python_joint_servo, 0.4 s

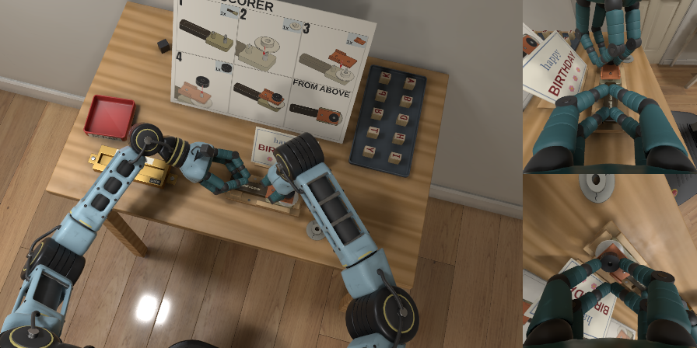R joints 71 8 -66 65 -116 92 88, 563 -2 863, 8 11 -99, -80 60 0, 21, tips 18 -18 130, 19 19 131, -19 7 127, -19 -5 127. L joints 32 27 -23 80 -88 77 -160, 542 93 855, 9 -88 -47, -99 -10 0, 0, tips 19 5 131, 19 -8 130, -19 -7 131, -19 6 130. Torso joints 631. Base. Camera 177 -91 1964, 33 12 -94, 35 -94 0
right.servo_j([1.245, 0.132, -1.159, 1.135, -2.019, 1.606, 1.539])
right.gripper.move(0.021)
right.move_thumb(0.018, -0.018, 0.130)
right.move_index(0.019, 0.019, 0.131)
right.move_middle(-0.019, 0.007, 0.127)
right.move_ring(-0.019, -0.005, 0.127)
left.servo_j([0.556, 0.469, -0.394, 1.395, -1.532, 1.351, -2.788])
left.gripper.move(0.000)
left.move_thumb(0.019, 0.005, 0.131)
left.move_index(0.019, -0.008, 0.130)
left.move_middle(-0.019, -0.007, 0.131)
left.move_ring(-0.019, 0.006, 0.130)
torso.move(0.631)
base.move(0.000, 0.000, 0.000)

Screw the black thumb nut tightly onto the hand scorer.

right.servo_j([1.215, 0.083, -1.110, 1.121, -2.211, 1.711, 2.672])
right.gripper.move(0.007)
right.move_thumb(0.018, -0.006, 0.125)
right.move_index(0.019, 0.000, 0.123)
right.move_middle(-0.019, 0.000, 0.124)
right.move_ring(-0.019, 0.002, 0.123)
left.servo_j([0.555, 0.468, -0.397, 1.390, -1.534, 1.352, -2.789])
left.gripper.move(0.001)
left.move_thumb(0.019, 0.003, 0.129)
left.move_index(0.019, -0.005, 0.129)
left.move_middle(-0.019, -0.001, 0.129)
left.move_ring(-0.019, 0.004, 0.128)
